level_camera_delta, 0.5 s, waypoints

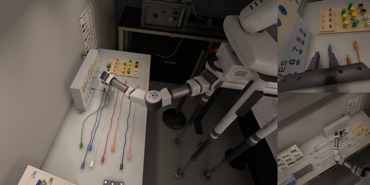R -167 876 925, -9 71 70, 99 0 13, 29. Base. Camera 1760, 6 74 67, 100 -9 0

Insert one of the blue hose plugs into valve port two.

R518530533500528500500 B500500500
